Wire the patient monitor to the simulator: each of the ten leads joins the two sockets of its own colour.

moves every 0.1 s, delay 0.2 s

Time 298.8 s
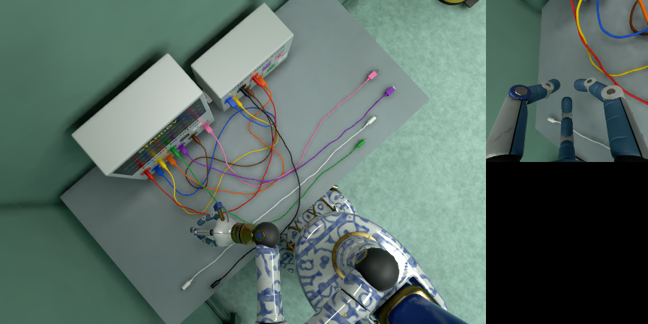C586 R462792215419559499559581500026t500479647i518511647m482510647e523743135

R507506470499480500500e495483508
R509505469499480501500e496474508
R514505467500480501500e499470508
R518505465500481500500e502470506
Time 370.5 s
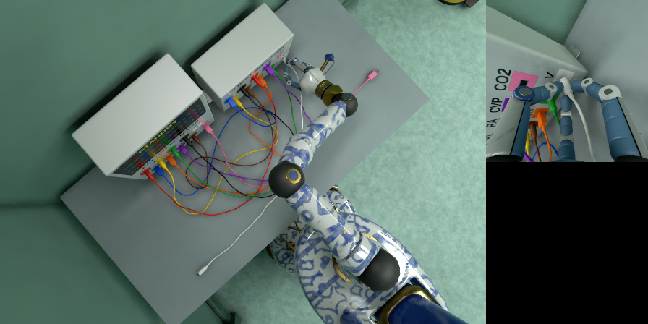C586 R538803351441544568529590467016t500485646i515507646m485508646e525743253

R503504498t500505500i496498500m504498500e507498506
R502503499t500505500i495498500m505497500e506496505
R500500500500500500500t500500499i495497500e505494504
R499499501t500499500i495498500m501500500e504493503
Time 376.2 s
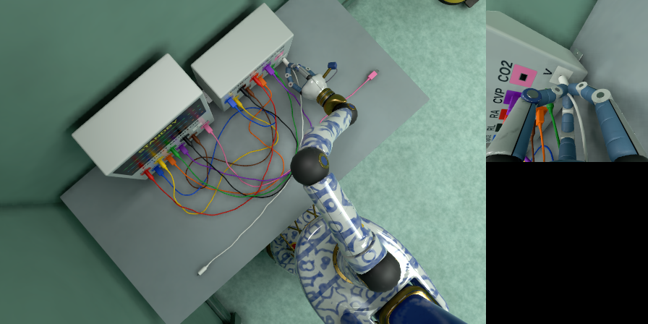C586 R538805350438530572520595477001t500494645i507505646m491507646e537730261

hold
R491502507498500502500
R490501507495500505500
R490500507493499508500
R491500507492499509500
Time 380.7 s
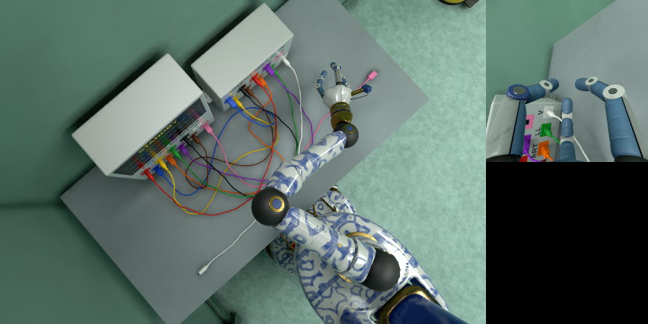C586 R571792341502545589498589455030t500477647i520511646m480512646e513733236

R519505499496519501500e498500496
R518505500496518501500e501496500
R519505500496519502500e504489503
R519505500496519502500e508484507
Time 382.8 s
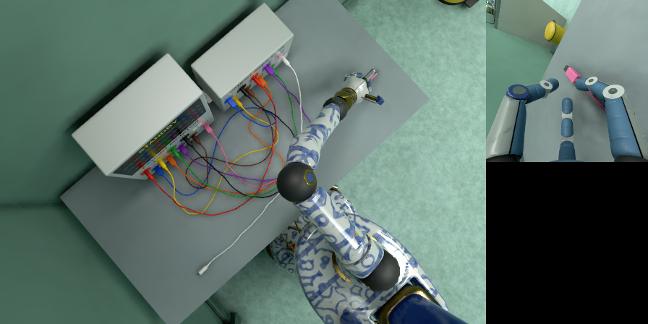C586 R603807340560559555456581460030t500477647i520511646m480512646e528722251

R510510505
R505509503
R503507501t500503500i498499500m502499500
R501505501t500509500i493496500m507496500
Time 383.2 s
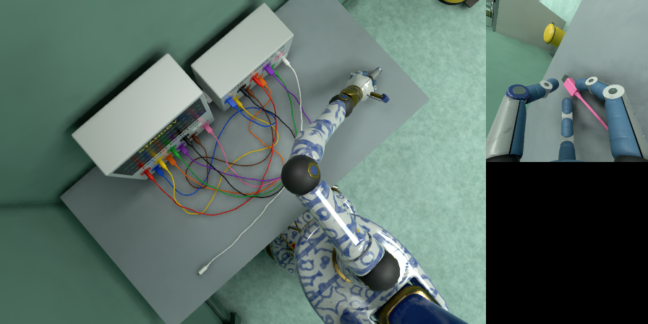C586 R609811342560559554456581461030t500477647i520511646m480512646e531726255

R500505500t500511500i490494500m510494500
R500505500t500503498i495497498m504497498
R500504500t500504497i493497496m507496496
R500503500t500504496i490497494m510497494
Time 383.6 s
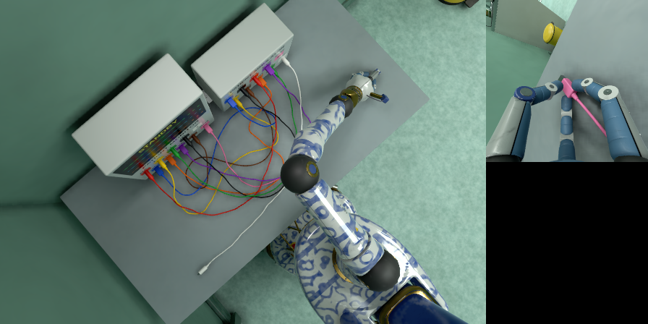C586 R609813342560559554456581461016t500486647i515506647m485507647e531728256

R500502500m510497495
Rt500503499
R500501500t500501500
hold
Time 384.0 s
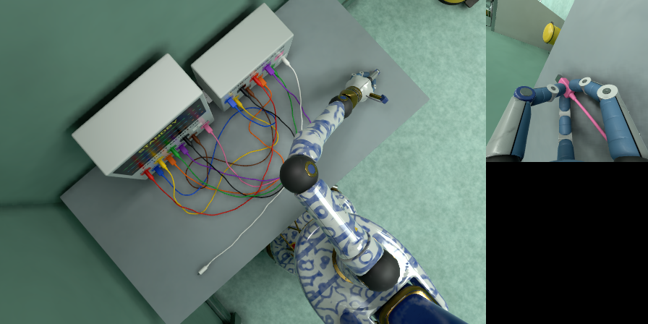C586 R609814342560559554456581461011t500490643i515504645m485504645e531730256

hold
R500495501
R499487502
R498476502500499500500
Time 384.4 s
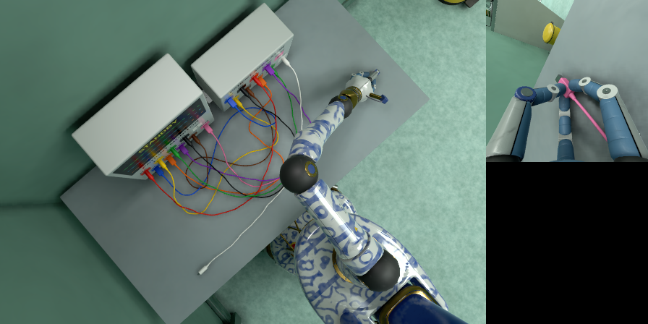C586 R609814342560559554456581461011t500490643i514503645m485504645e531730256

R497467503500497500500
R491458504500494500500
R485454504500491499500
R476462502500487500500
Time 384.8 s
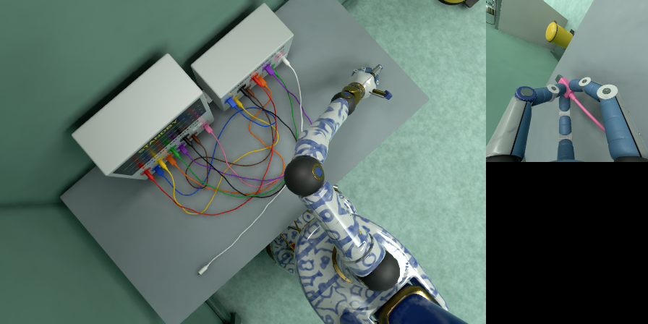C586 R607803344558559556457581460011t500490643i514504645m485504645e532721255

R468476499500483500500
R465483498500481500500
R464485498500480500500
R465486499500480500500
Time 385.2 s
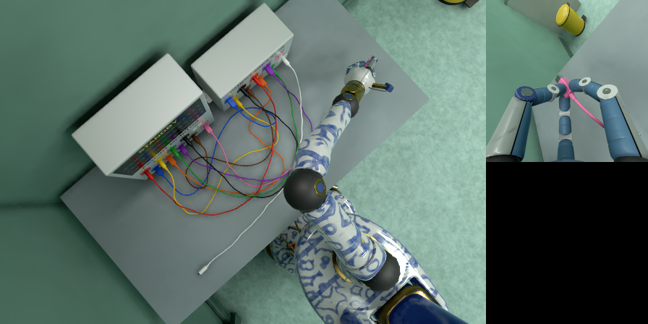C586 R596790345546559566466580451011t500490643i514504645m485504645e531709246

R465486499500480500500
R465486499500481500500e488501485
R467487498500481501500e491500488
R470491497500480500500e495500492
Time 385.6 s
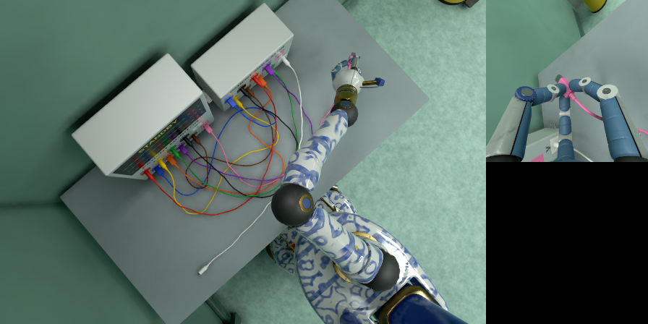C586 R581783344525560576481580444011t500490643i514504645m485504645e524709238

R473494496500480500500
R477497495500481500500
R478498495500481501500
R479500495500480501500
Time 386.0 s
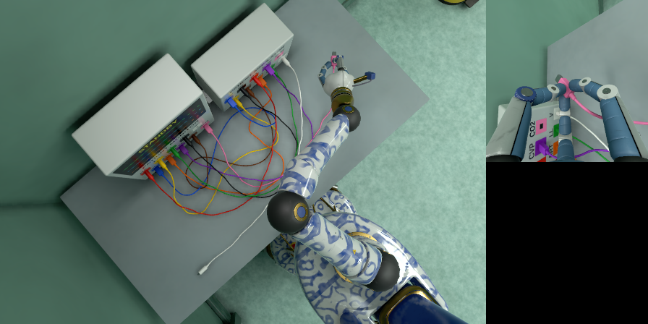C586 R568780343503560580497580440011t500490643i514504645m485504645e521709234

R480500494500480500500e504500507
R479500494500480500500e505501508
R479500495499480501500m510499497e507499509
R479500495499480501500e509499511
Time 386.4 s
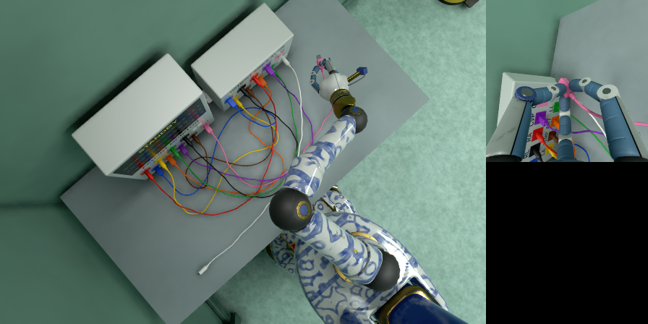C586 R558780341480560578514580442011t500490643i514504645m485504645e522709235

R480500495500480500500m510499496
R478502496500480500500
R477505498499482500500
R478512505499487501500
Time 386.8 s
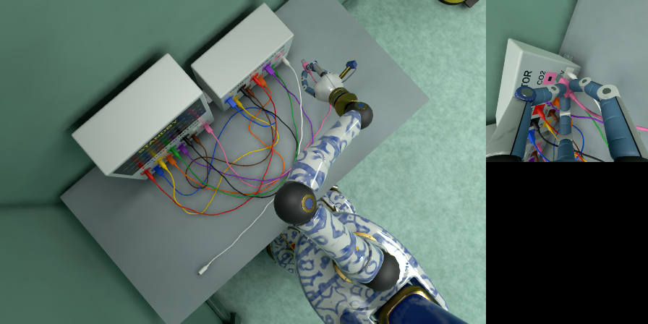C586 R548780339459560568530580448011t500490643i514503645m485504645e525708239

R480519510500492501500e501518514
R486520511500496500500e499519512
R491515509500498500500e498514507
R496507505
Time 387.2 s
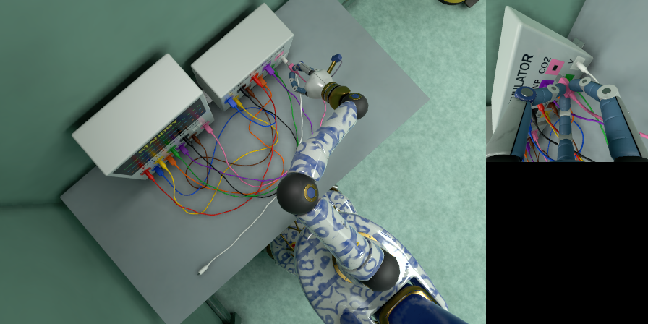C586 R539786341447560560538580453011t500490643i515504645m485504645e527712244

R499502502
hold
hold
R499499501498500500500t500505497i485496492m515496492
R498498502497500501500t500508495i481494489m519493489
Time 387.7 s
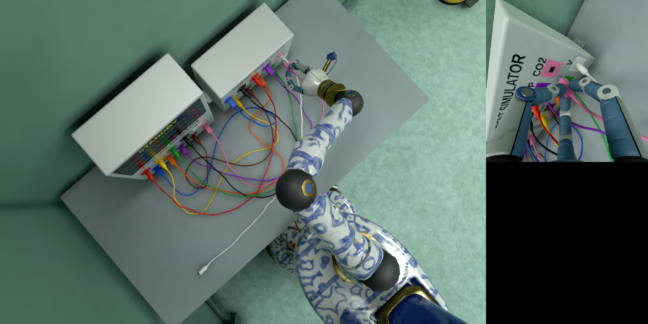C586 R537789343447560559538580454011t500490643i515504645m485504645e527716246

R497497504497500501500
R496498504497500501500t500505497i480494489m519493489
R496499504
R496500504t500504498m520494489
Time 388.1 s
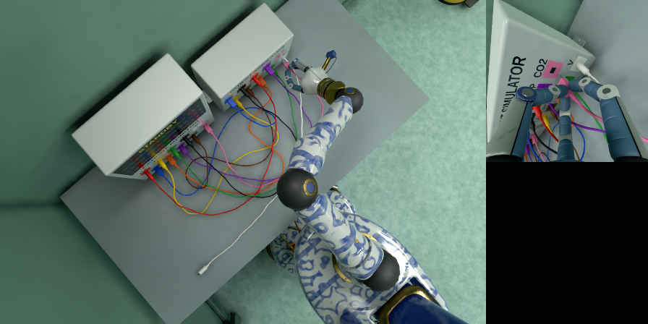C586 R536788344446562557538579451008t500493641i514503644m486504645e527716247

R496500505
R496500505
R496500504
R497500504i480495489
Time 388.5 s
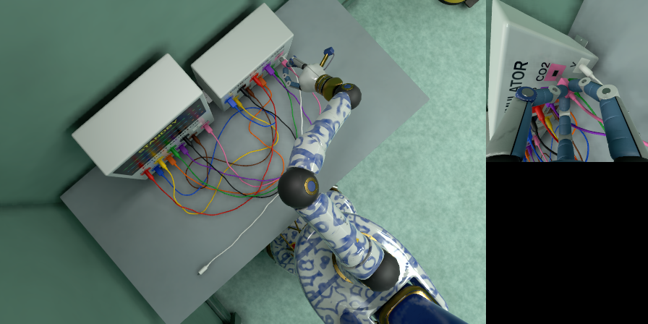C586 R534788346446562556537578450008t500493641i514503644m486504645e528716248

R497499504
R497499503
R497500503m521495489
R496501503t500504499
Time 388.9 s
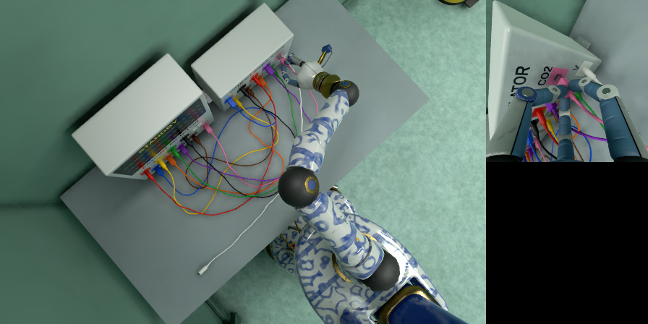C586 R533788347446562556537578450008t500493641i514503644m486504645e528716248

R495501504
R494500504t500503499
R494501505i479494488m521493488
R495501504
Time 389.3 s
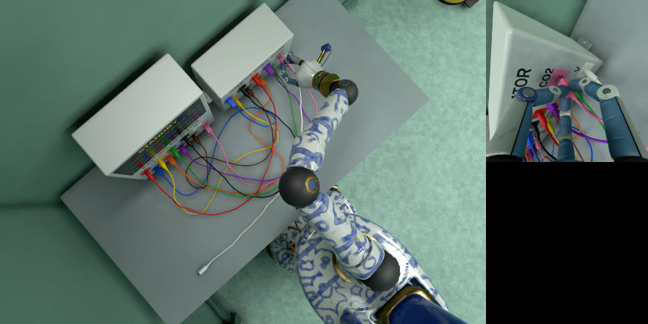C586 R533788348446562557537578450008t500494641i514504644m486505645e528716248

R495501504t500502499
hold
R495501503500499500500i480494489m520494489
Rt500501500
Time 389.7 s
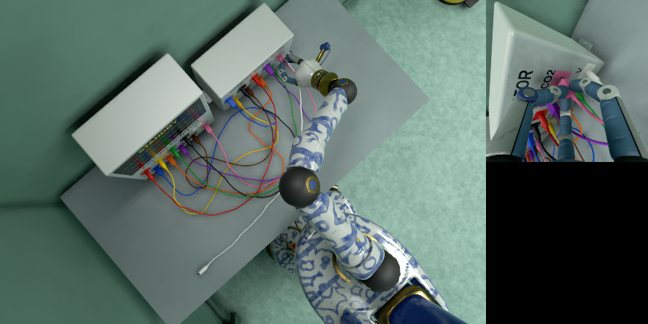C586 R532788349446562557537578450007t500494641i514504644m486505645e528717248

Rm521493488
hold
R496502504498500503500i479494488
R496502504496500504500
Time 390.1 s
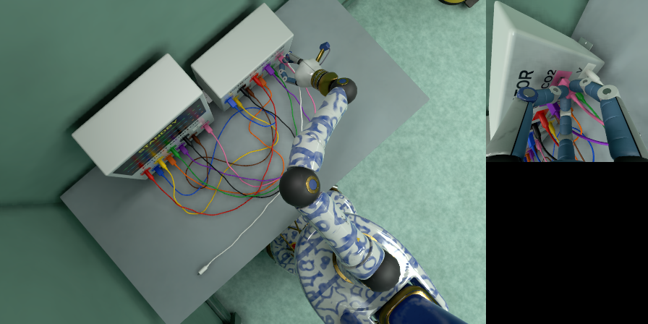C586 R532788349446563556538578450008t500494641i514504644m486505645e529716249

R496502504501498499500
R494501504507497493500m521493488
R493501503504502496500
R493501502499507502500
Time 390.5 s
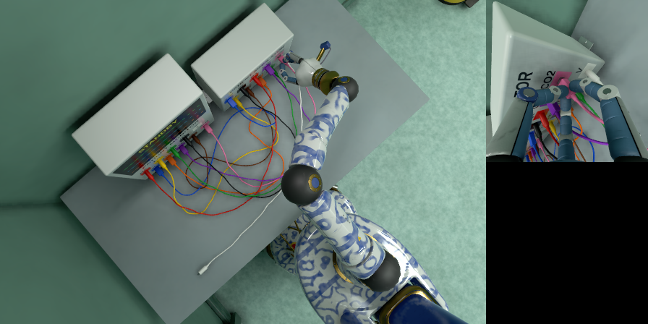C586 R532788349445563555538578450008t500494641i514505644m486506645e530716250

R495501504495501503500
R498501506495492502500i479494488
R497502505501494501500t500500501m521493488
R495503503508501500500
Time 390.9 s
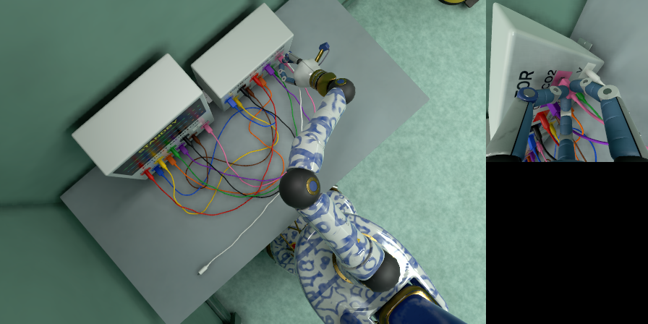C586 R531788349446564555538577448008t500495641i514505644m486506645e528715248

R493502502505503500500i478494488
R494501503499502500500
R495501505497500500500
R495501504
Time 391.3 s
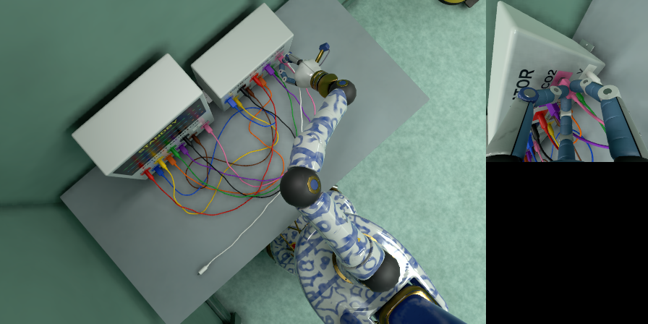C586 R531788349446561558538579452008t500495642i514505644m486506645e529716249

hold
hold
R495501504499500502500i478494488
R495501504496500505500t500499500
R495501504498499502500
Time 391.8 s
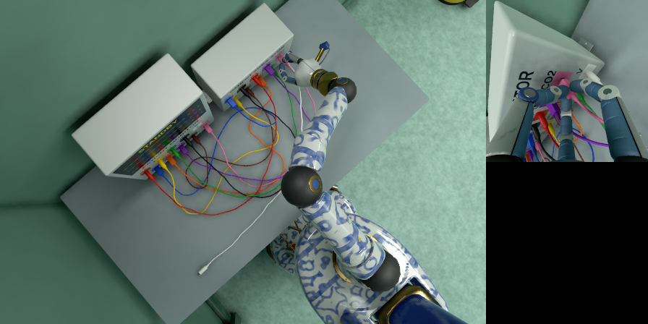C586 R532788349446563556538578450008t500495642i514505644m486506645e529715249

R494501504505497495500
R493501503506499494500
R492501502501506499500
R493501504497505503500i478494488m522494488
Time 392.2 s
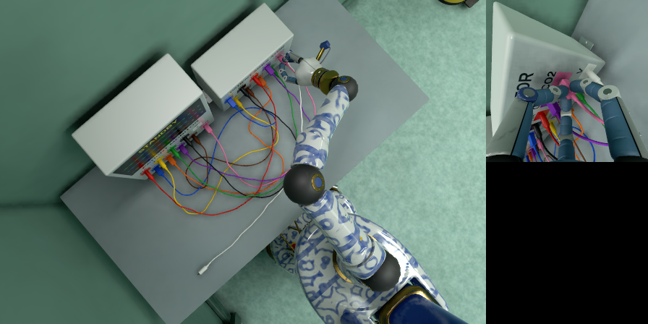C586 R532788349445563555539578450008t500494641i514505644m486506645e530715249

R496500506495496503500
R497500506498492501500
R495502504505497500500
R493503502507502500500
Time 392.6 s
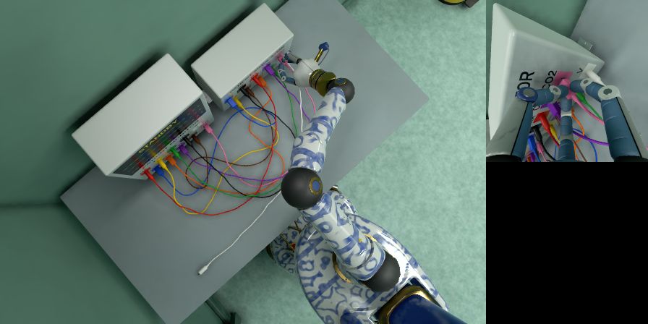C586 R531788349446564555537577448008t500494641i514506644m486507645e530714249

R493502503502502501500
R494501505498501501500
hold
R496500502499500500500
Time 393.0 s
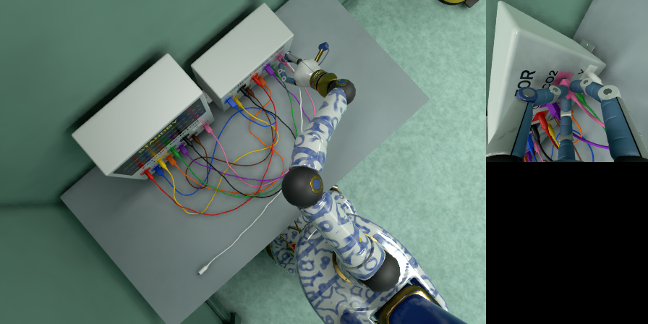C586 R531788349446561557538579452009t500494642i514505644m486506645e530714249

hold
Rm522493487
R496501503
R495501504
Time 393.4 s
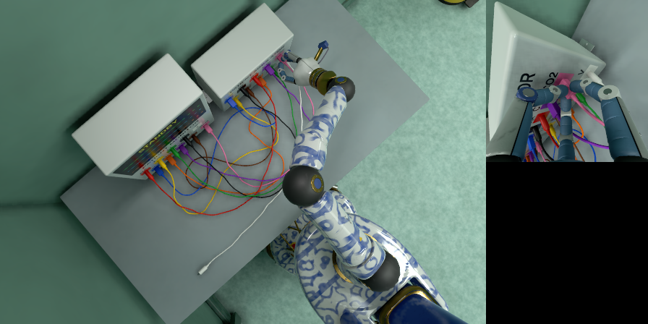C586 R531788350446563556538578450009t500493642i514505644m486506645e530714249

Rt500498502i480496490m520495490
R496500502t500496502i482497491m518496491
R497499501t500498501i491498496m510498496
R498499501t500502499i499500500m501500500
R499498500t500502498i501500500m499500500
R500498499t500500499m499500500
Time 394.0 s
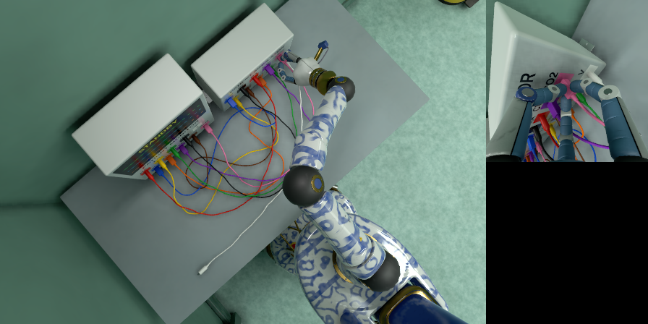C586 R531788350446563556538578449011t500491643i514506644m486507645e530714249

R502497497t500497500i501500500m499500500
R505497494i501501499m498501499
R509496487500499500500t500497500
R514495480i501502499e499491493
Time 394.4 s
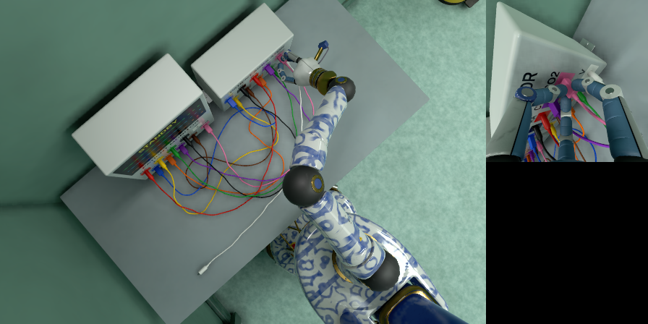C586 R531787349446563556538578450014t500491642i517506645m484507645e531713248

R513494469500497500500t500494502i501502501m499501501e498488489
R504495458500492500500t500492503i501502502m499502502e497485485
R492498452500488500500t500492504i503504502m498503502e496485483
R484500451500486500500t500500501i497500499m504499499e494487482
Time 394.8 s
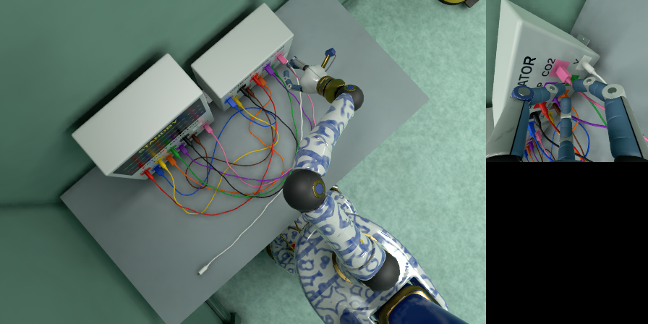C586 R535785341445562555539578451018t500488642i518508644m482508644e530709245

R479503451500484500500t500497502i499501501m501500501e494489483
R477504451500484500500t500502499i495497498m506497498e493492483
R477505451500484501500t500497501i500500501m499501501e493493483
R477506451500484501500e493494483
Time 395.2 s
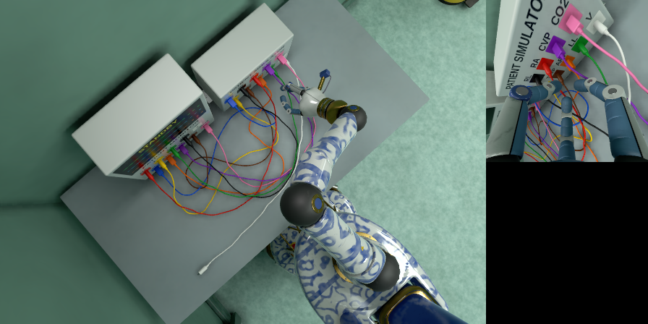C586 R531785323437562547546578458023t500482645i518510645m483509646e528703237

R477506452500484500500e493494482
R477505451500484500500i501501501e493495482
R477505451500484500500e493495481
R477505452500484501500e493496481
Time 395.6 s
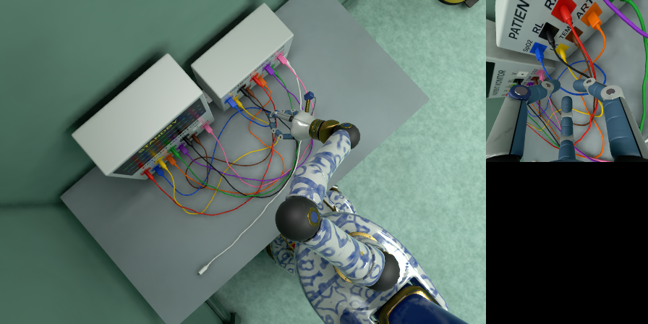C586 R520787300427561531554579471024t500480646i517510646m483510646e525700229

R476505452500484501500e493497480
R476506453500484500500e493497479
R475506454501484500500e494498479
R474505456501484501500e494499479
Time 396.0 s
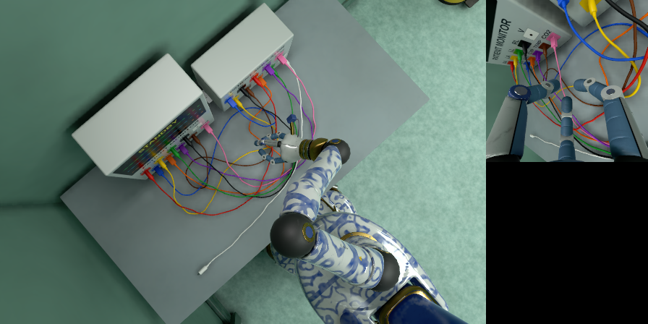C586 R510789279422561514559579485025t500480646i518510647m483510646e522698221

R474505456500484501500e494499479
R475505456500483500500e494500479
R475505454500482500500e495500478
R475505453500482501500e496500477
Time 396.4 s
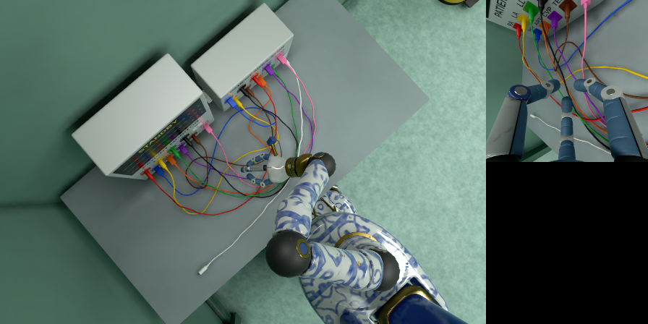C586 R500791260420560497560580499025t500480646i518510647m483510646e519697211

R477505451500482501500e497500476
R478505450500482501500e497500475
R479505448500482501500e497500474
R480504448500483501500e499500474
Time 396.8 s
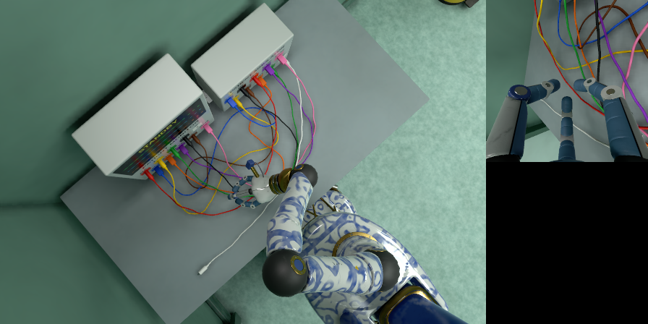C586 R491793242423560480559580513025t500480646i518510647m483510646e517697201

R480505448500483501500e499501474
R479505449500483501500e500502476
R478508451500484501500e498505476
R478513453500487501500e496509477
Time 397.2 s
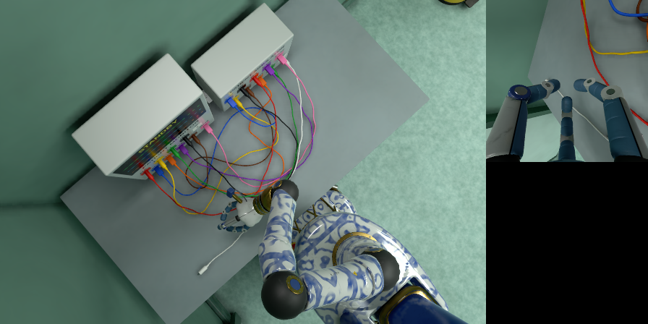C586 R481796217431559459552581529025t500479646i518510647m483510646e517697190

R480517457500491500500e495512479
R483516465500494500500e496511482
R488514474500496501500e496511486
R492510481500498501500
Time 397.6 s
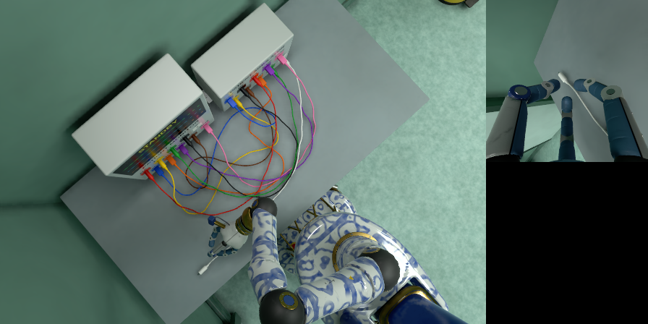C586 R472801197440559446544581539025t500479646i518510647m483510646e516700180

R495506489500499500500
R498502496
hold
R500500500
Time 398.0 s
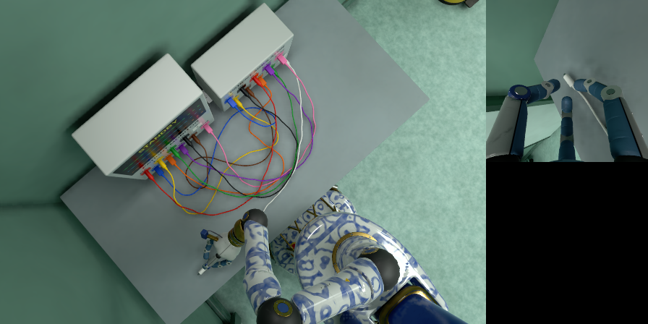C586 R468806188442559444542581541025t500479646i518510647m483510646e515703175

hold
R499501498
R497503494500501500500
R494506490500502501500
R493508487500502501500
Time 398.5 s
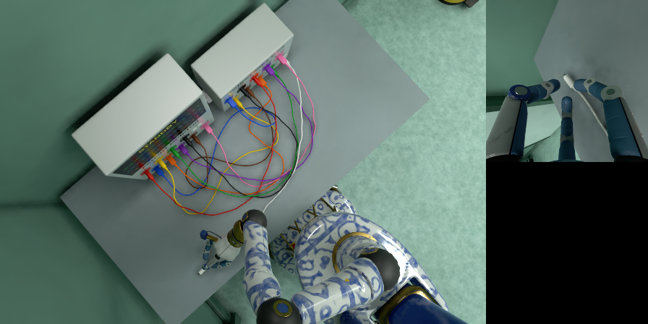C586 R468806188442559444543581541025t500479646i518510647m483510646e515704175

R493510488500502500500
R494511491
R496510495
R498508498
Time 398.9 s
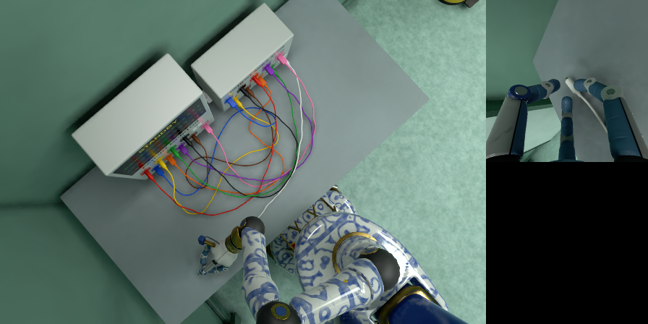C586 R465809183440559445543581540025t500479646i518510647m483510646e514705173

R499507499t500505500i496497500m504498500e497508497
R500507500e496508497
R500506500t500505500i496498500m504498500
R500505500t500505500i495499500m504499500
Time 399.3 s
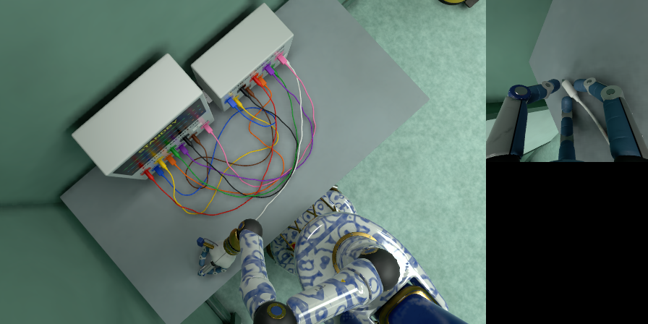C586 R464813182440559445543581539023t500480646i517509647m483509646e513709172

R500504500t500505500i495500501m504501501
R500504500t500501499i497502499m503502499
Rt500503497i493501496m507501497
R499504499t500506496i489500494m510500495
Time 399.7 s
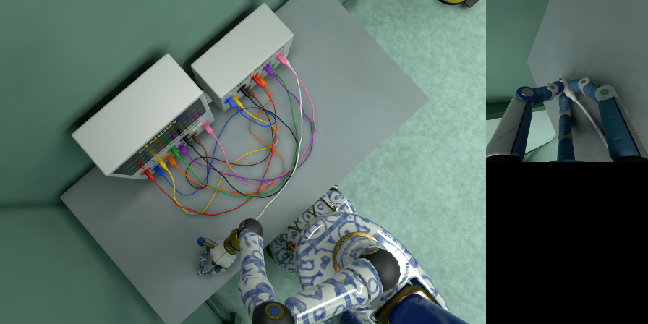C586 R464814182440559446543581539011t500487647i513503646m487503646e512710172

R500501499i490500496
R500497499
R500493500t500504498
R500490500
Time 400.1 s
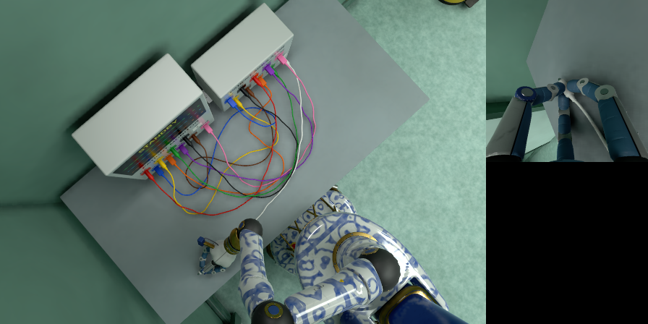C586 R464815182440559446543581540008t500489645i512502645m488501644e512710172

R500488500t500501499i490498495
R500487500t500501500m510498496
R500490500
R500495500t500501500
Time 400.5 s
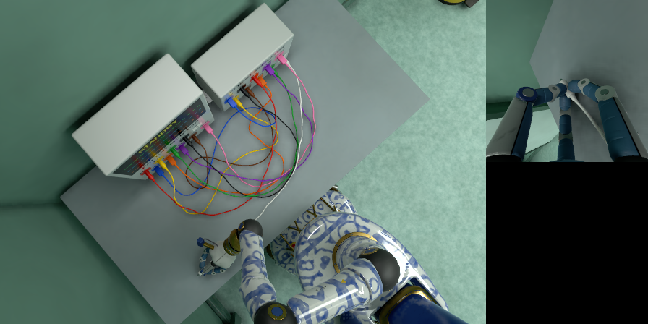C586 R464811181440559445543581539007t500491644i512503645m488503645e514707172

Rm510498495
hold
hold
R499494501e503498497
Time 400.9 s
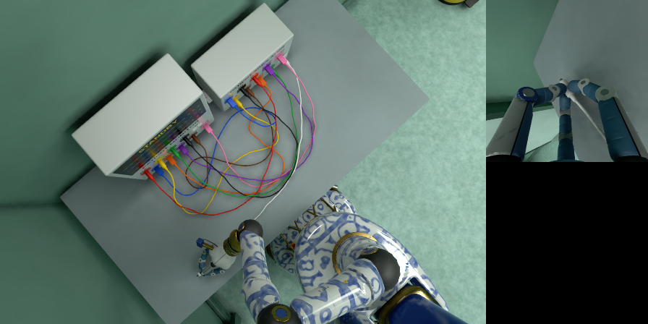C586 R464809182440559446543581540007t500491644i512503645m488503645e515705172

R498487503500501500500
R496477505500502500500
R494469509500503501500i489498495
R494463519500507501500m511498495e519473506
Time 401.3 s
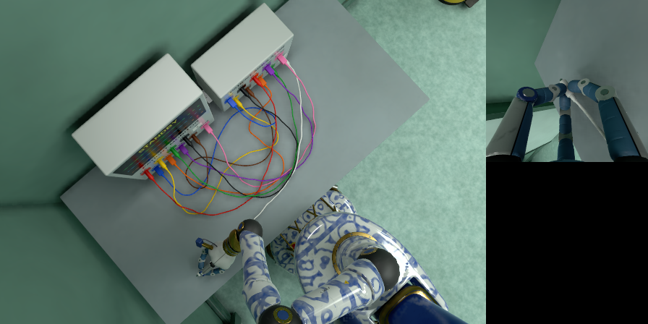C586 R464807182440559446544581539007t500491644i512503645m488503645e516703171

R496463530500511500500e520473508
R499471541500515500500e515479511
R501481549500517501500t500500499e508487514
R503486553499519501500e505492514
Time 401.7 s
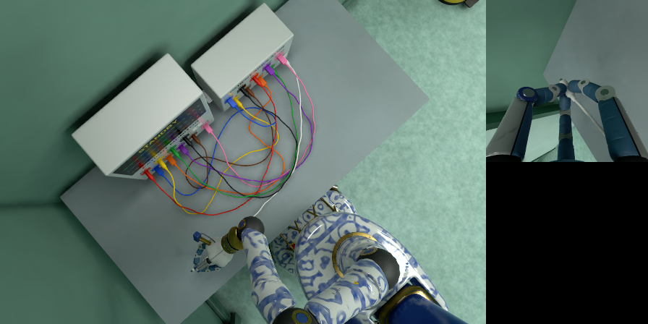C586 R461792190434558452547581535007t500491644i512503645m488503645e524692174

R504488554499519501500t501500500e503494513
R504488553500520501500
R503488553500520501500
R503488553500520500500
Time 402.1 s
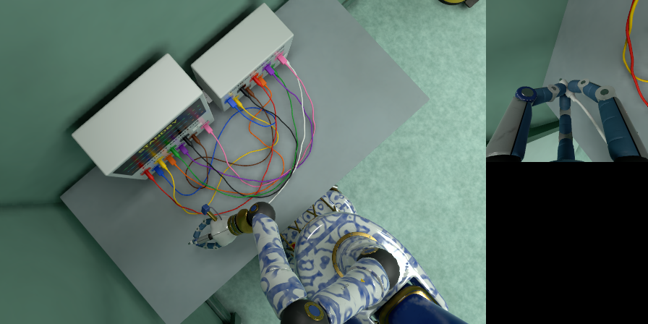C586 R462785212424557470553582521008t500490644i512503645m488503645e526688180

R504489551500520500500e502497508
R505492546500520501500e500499503
R507495539501519501500
R508498535501520501500
